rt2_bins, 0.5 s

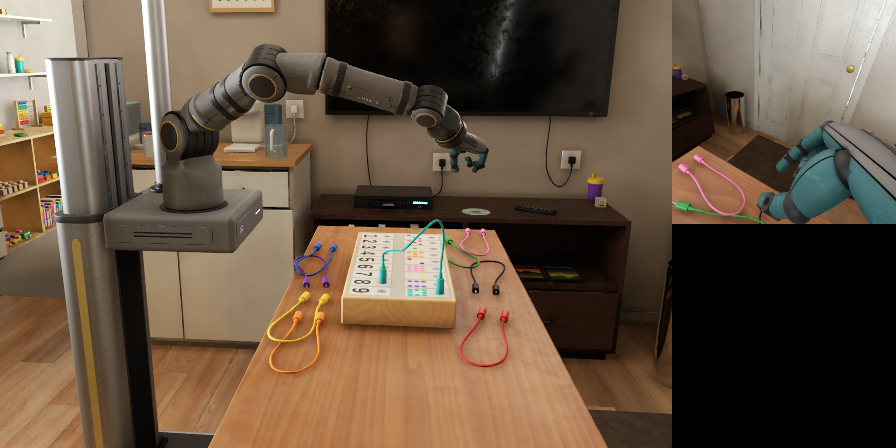R 656 27 229, -7 61 -79, 99 12 0, 16, tips 13 19 104, 13 59 105, 5 36 62. Base. Camera 513 -1321 465, -10 96 -26, 99 10 0

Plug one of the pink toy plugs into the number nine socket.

0 128 131 128 128 128 128 205 128 128 128 128 128 128 128 128 128 125 212 127
